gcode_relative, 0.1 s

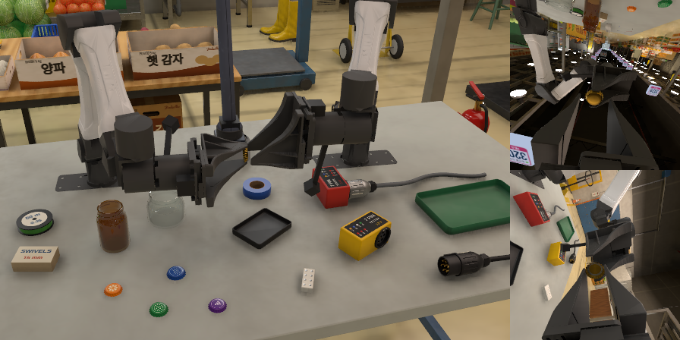R 346 -28 205, 1 100 -1, 4 1 100, 31. L 347 -3 202, -1 -100 3, 100 -1 2, 48. Camera 1136 -154 657, -84 16 -52, 18 98 2

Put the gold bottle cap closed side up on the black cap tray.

T1 G91 G1 X0.0 Y0.0 Z0.0 A0.0 B0.0 C0.0 S26.4
T2 G91 G1 X-0.4 Y-3.9 Z0.0
